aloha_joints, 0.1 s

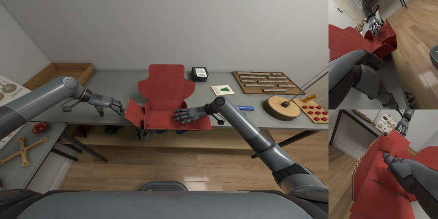R joints 13 45 -21 105 92 -70 -59, 483 -146 788, -3 27 -96, 10 96 26, 19, tips 59 103 74, 32 134 105, 6 142 112, -22 144 96. L joints 18 79 -22 110 113 -66 -60, 486 295 879, 1 -5 -100, -16 99 -5, 88, tips 17 6 124, 28 -98 125, 6 -100 124, -17 -99 121. Torso joints 621. Base. Head 0 52. Camera 125 -1 1369, 62 0 -78, 0 -100 0
[0.314, 1.387, -0.388, 1.912, 1.978, -1.149, -1.055, 0.92, 0.017, 0.006, 0.124, 0.028, -0.098, 0.125, 0.006, -0.100, 0.124, -0.017, -0.099, 0.121, 0.230, 0.777, -0.368, 1.837, 1.604, -1.226, -1.022, 0.20, 0.059, 0.103, 0.074, 0.032, 0.134, 0.105, 0.006, 0.142, 0.112, -0.022, 0.144, 0.096, 0.621, 0.000, 0.000, 0.000, 0.000, 0.899]

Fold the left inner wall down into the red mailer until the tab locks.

[0.235, 1.398, -0.337, 1.931, 2.031, -1.077, -1.074, 0.87, 0.017, 0.005, 0.124, 0.028, -0.095, 0.124, 0.006, -0.094, 0.124, -0.017, -0.094, 0.121, 0.355, 0.825, -0.414, 1.882, 1.544, -1.319, -0.765, 0.28, 0.058, 0.103, 0.074, 0.033, 0.142, 0.097, 0.006, 0.151, 0.103, -0.022, 0.144, 0.097, 0.621, 0.000, 0.000, 0.000, -0.001, 0.897]
